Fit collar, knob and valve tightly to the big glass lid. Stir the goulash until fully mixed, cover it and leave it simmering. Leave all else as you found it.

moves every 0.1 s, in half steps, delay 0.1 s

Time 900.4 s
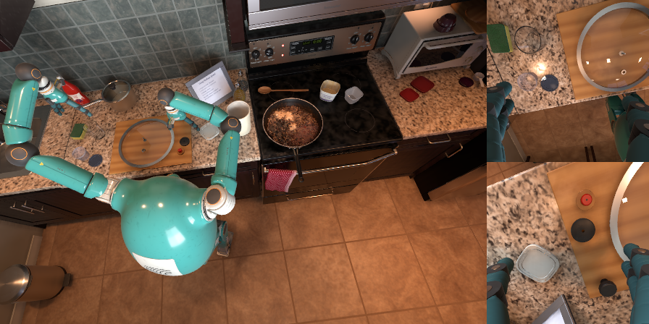C564 R403748418500600499401501516126t500425646i512574647m488574647e468717394 L288705416500600500599500485126t500575645i512426647m488426647e281677348

L493504499502494499500
L491506500504492498500e494506492
L489508501504490495500e493506490
L488508499504488495500
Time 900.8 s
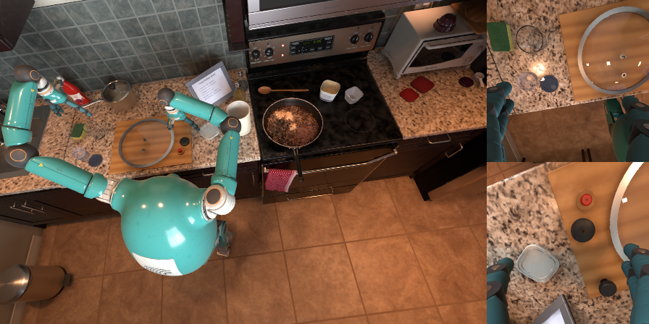C564 R403748418500600499401501516126t500425646i512574647m488574647e468717395 L287706416501600502599499490126t500575645i512426647m488426647e280679346

L487510500505486497500
L486516503504484495500
L487518505506484495500e484514490
L488520506505482493500
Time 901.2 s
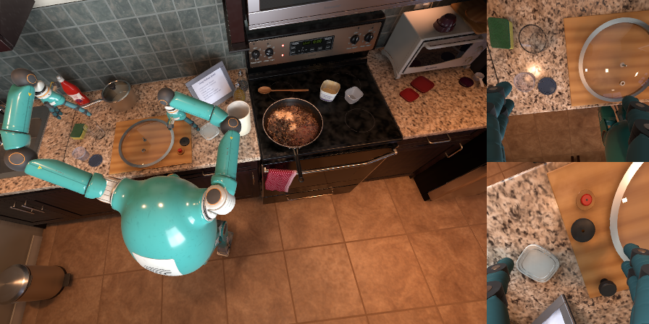C564 R403748418500600499401501516126t500425646i512574647m488574647e468717395 L284708416504600506600496499126t500575645i512426647m488426647e277682345

L490522507505482493500
L492526511507480492500
L496526513506480490500e482528496
L499528516506482490500e481530503
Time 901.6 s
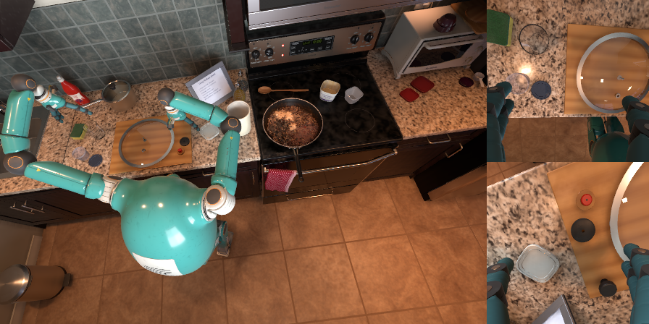C564 R403748418500600499401501516126t500425646i512574647m488574647e468717394 L282713418508599511599490513126t500575645i512426647m488426647e273685343

L505530518504482491500e482530505
L511528521503482489500e483528506
L517532525505482488500e485530510
L524530528505482488500e489528513
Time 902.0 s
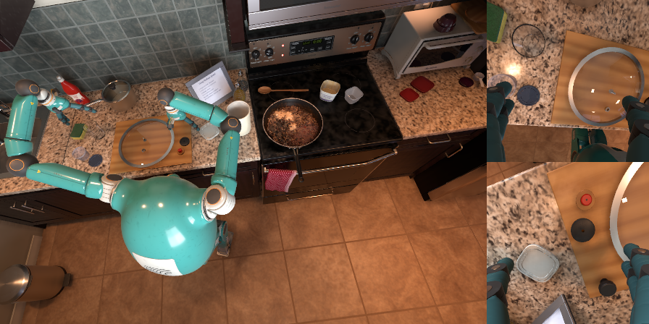C564 R403747418500600500401501516126t500425646i512574647m488574647e468717394 L284720423515597517594481528126t500575645i512426647m488426647e269694344

L532530531503484487500e489528519
L539526532503486489500e492524524
L546524533503486489500e496520522
L552522532503488489500e498518526
